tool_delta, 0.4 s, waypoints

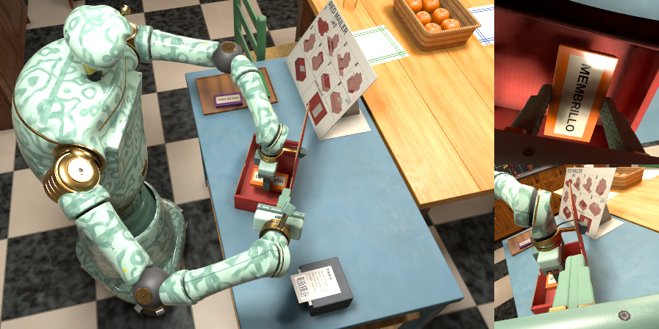R 91 941 576, 24 27 93, 97 0 -25, 0. L 60 1129 749, 0 100 0, -24 0 -97, 57. Base. Camera 1213, 0 82 58, 100 1 0

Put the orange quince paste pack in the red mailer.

R500500500 L500500558500500500490 B500500500
